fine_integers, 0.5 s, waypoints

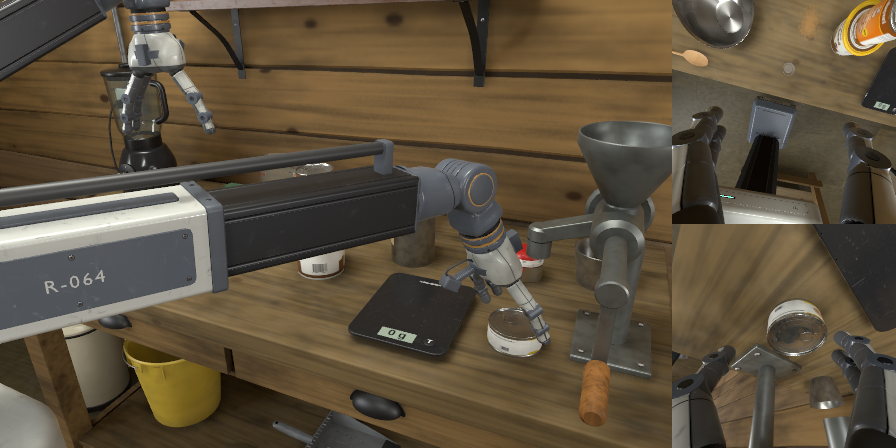R 669 -571 74, 31 -29 -91, 68 73 0, 108, tips 0 -63 145, 12 62 147, -12 62 147. L 594 2 342, 0 0 -100, 21 -98 0, 126, tips 0 75 145, 12 -74 147, -12 -74 147. Camera -51 -664 536, 80 44 -41, 46 -89 -5
66905,-57058,7445,10028,25360,-2170,10850,0,-6342,14539,1151,6217,14696,-1152,6218,14696,59445,156,34172,31235,3286,-8,12610,0,7515,14544,1151,-7410,14652,-1152,-7410,14652

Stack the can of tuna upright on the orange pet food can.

69468,-57018,2724,10459,25163,-2256,9604,0,-5692,14539,1152,5559,14690,-1151,5560,14690,59468,110,34157,31235,3288,-14,12610,0,7516,14543,1152,-7410,14652,-1151,-7410,14652
